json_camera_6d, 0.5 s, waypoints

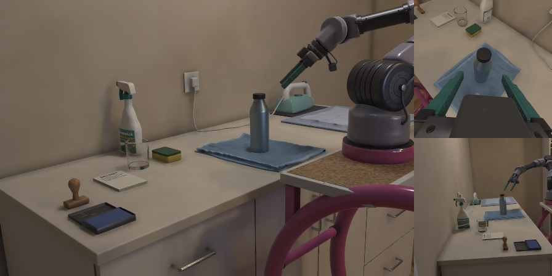R 269 -190 1547, -68 69 26, 11 -25 96, 80. Camera 456, -4 -97 -25
{"arm": {"position": [0.269, -0.190, 1.547], "rotation": [-0.726, -0.681, -0.094, 0.110, -0.251, 0.962], "gripper": 0.080}}

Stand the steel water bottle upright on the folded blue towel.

{"arm": {"position": [0.267, -0.190, 1.546], "rotation": [-0.726, -0.681, -0.094, 0.110, -0.251, 0.962], "gripper": 0.080}}
